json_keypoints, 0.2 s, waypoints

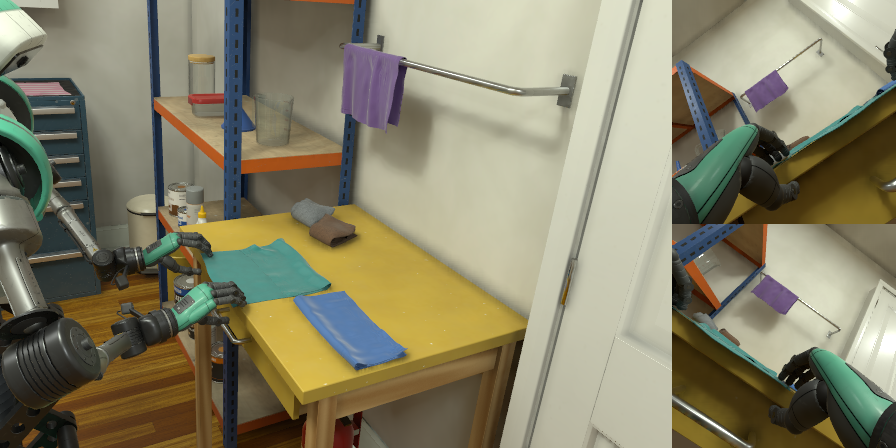R 450 -131 851, 85 13 -51, 50 8 86, 38, tips 15 20 124, 21 73 125, 4 73 125, -13 74 122, -27 76 109. L 460 103 851, 86 -12 -49, -49 6 -87, 39, tips 15 -20 124, 21 -74 126, 4 -74 125, -12 -74 122, -28 -76 109. Base. Camera 75 -1188 1515, 47 80 -38, 88 -48 7
{"right": {"points": [347.6, -146.9, 911.9, 435.0, -133.5, 825.8, 464.2, -129.0, 875.7], "thumb": [15.2, 20.3, 124.4], "index": [21.2, 73.1, 125.4], "middle": [4.3, 73.5, 125.0], "ring": [-12.5, 73.9, 121.9], "little": [-27.1, 75.7, 108.7]}, "left": {"points": [356.4, 116.6, 910.6, 445.5, 104.6, 825.8, 474.1, 100.8, 876.7], "thumb": [15.4, -20.1, 124.3], "index": [20.9, -73.5, 125.5], "middle": [3.8, -73.8, 125.4], "ring": [-12.1, -73.9, 121.9], "little": [-27.8, -75.9, 109.1]}, "base": [0.0, 0.0, 0.000]}

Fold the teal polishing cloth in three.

{"right": {"points": [348.6, -147.1, 909.4, 435.7, -133.8, 823.0, 465.2, -129.3, 872.9], "thumb": [15.1, 20.4, 124.4], "little": [-27.0, 75.7, 108.7]}, "left": {"points": [356.8, 116.9, 907.6, 445.6, 105.0, 822.5, 474.6, 101.2, 873.8], "thumb": [15.6, -19.6, 124.2], "index": [20.4, -73.9, 126.1], "little": [-27.6, -75.1, 109.4]}, "base": [0.1, -0.1, 0.000]}
